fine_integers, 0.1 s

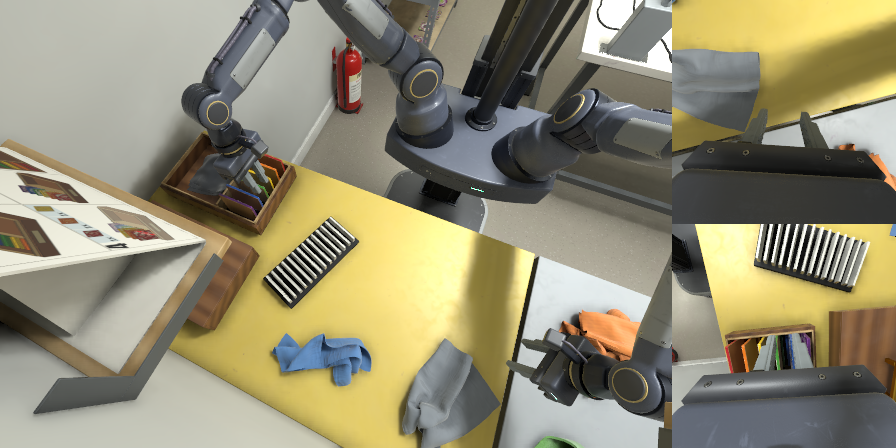R 465 -435 162, 3 22 -98, 100 0 3, 22. L 568 233 97, -10 -33 -94, -95 32 -1, 47. Base. Camera 740 -70 801, -36 -21 -91, -43 90 -4
46547,-43489,16190,-21205,-21201,-2708,2246,56802,23275,9717,16551,-23164,3006,4661,0,0,0

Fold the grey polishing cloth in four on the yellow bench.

46444,-39660,16478,-20723,-20774,-3311,2646,58329,23228,9380,16386,-23831,2643,4261,9,4,-1
